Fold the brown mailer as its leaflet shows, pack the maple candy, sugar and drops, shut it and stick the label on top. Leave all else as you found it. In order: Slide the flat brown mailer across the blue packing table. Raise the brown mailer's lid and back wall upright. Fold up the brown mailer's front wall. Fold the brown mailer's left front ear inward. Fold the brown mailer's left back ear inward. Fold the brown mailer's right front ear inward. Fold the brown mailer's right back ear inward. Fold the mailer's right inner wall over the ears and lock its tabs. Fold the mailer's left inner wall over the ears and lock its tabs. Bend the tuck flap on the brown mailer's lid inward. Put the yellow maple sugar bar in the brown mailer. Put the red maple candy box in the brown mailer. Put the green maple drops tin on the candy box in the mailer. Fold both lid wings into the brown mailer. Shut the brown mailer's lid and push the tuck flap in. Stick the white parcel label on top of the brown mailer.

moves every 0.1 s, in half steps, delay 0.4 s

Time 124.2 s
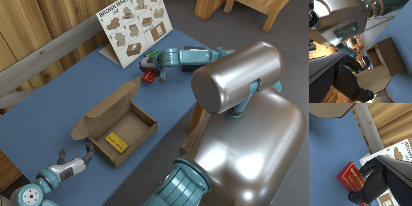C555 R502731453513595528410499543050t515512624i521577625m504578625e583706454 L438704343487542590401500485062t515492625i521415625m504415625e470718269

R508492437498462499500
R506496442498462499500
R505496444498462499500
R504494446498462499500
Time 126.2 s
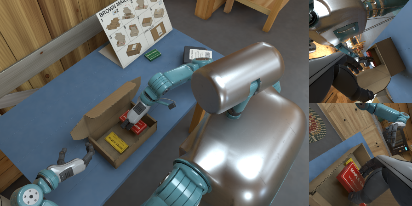C555 R482732386478595521433501426050t515512624i521577625m504578625e557709441 L438704343487542590401500485062t515492625i521415625m504415625e470718269

hold
hold
hold
hold
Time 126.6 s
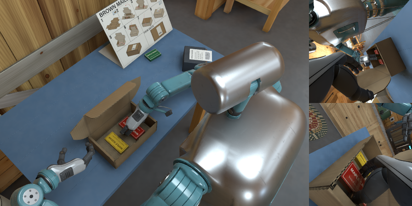C555 R481746387477595521433500426050t515512624i521577625m504578625e562715439 L438704343487542590401500485062t515492625i521415625m504415625e470718269

R500502500t500510499i500494499m500497499
R500504500t500503500i500498500m500499500
Rt500499500i500501500m500501500
R502502501t500499500m500501500
Rt500499500i500502500m500502500
Rt500498500i500503500m500503500
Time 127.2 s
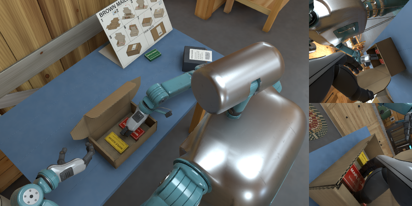C555 R481747387477595521433500426051t515512624i521578625m504578625e562715439 L438704343487542590401500485062t515492625i521415625m504415625e470718269

Rt500495500i500508500m500507500
Rt500492500i500514500m500510500
Rt500495500i500514500
Ri501512500
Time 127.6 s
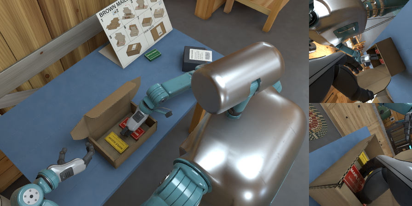C555 R481748387477595521433500426055t515509624i521579625m504580625e563715439 L438704343487542590401500485062t515492625i521415625m504415625e470718269

R500496500t500501500i501505500m500501500
R504474497
R505446494502500501500i500497500
R510418494504500502500i500495500
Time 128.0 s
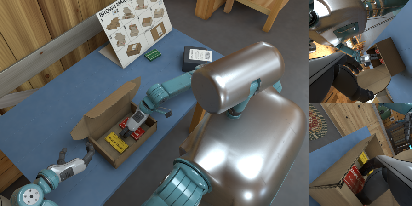C555 R481748387477595521433500426073t515503624i521592625m504589625e563715439 L438704343487542590401500485062t515492625i521415625m504415625e470718269

R514402496503502504500i500495500
R527404505501508503500e483456523
R539420520500514500500i500498500e499462527
R554456544500526500500
